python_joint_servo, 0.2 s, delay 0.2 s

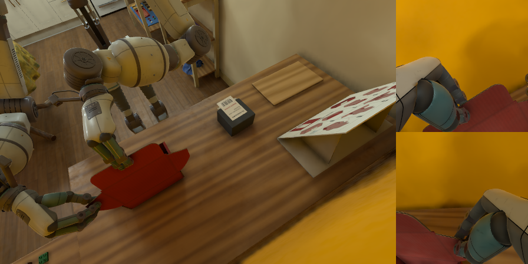R joints 23 28 -2 99 60 -64 25, 696 -235 177, 4 71 -70, 100 -6 0, 0, tips 22 46 153, 30 63 153, 6 66 156. L joints 48 17 -58 114 -12 -85 59, 673 -89 273, 47 -2 -88, -88 3 -47, 0, tips 22 -48 153, 29 -66 155, 6 -66 154. Torso joints 561. Base. Camera 952 35 688, -49 18 -85, 50 86 -11
right.servo_j([0.397, 0.483, -0.040, 1.729, 1.049, -1.111, 0.429])
right.gripper.move(0.000)
right.move_thumb(0.022, 0.046, 0.153)
right.move_index(0.030, 0.063, 0.153)
right.move_middle(0.006, 0.066, 0.156)
left.servo_j([0.843, 0.294, -1.015, 1.990, -0.212, -1.486, 1.024])
left.gripper.move(0.000)
left.move_thumb(0.022, -0.048, 0.153)
left.move_index(0.029, -0.066, 0.155)
left.move_middle(0.006, -0.066, 0.154)
torso.move(0.561)
base.move(0.000, 0.000, 0.000)

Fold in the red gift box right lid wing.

right.servo_j([0.402, 0.483, -0.039, 1.727, 1.048, -1.113, 0.433])
right.move_thumb(0.023, 0.062, 0.148)
right.move_index(0.029, 0.059, 0.151)
right.move_middle(0.007, 0.058, 0.150)
left.servo_j([0.746, 0.353, -1.129, 2.019, -0.590, -1.343, 1.194])
left.move_thumb(0.023, -0.063, 0.147)
left.move_index(0.029, -0.056, 0.150)
left.move_middle(0.006, -0.062, 0.151)
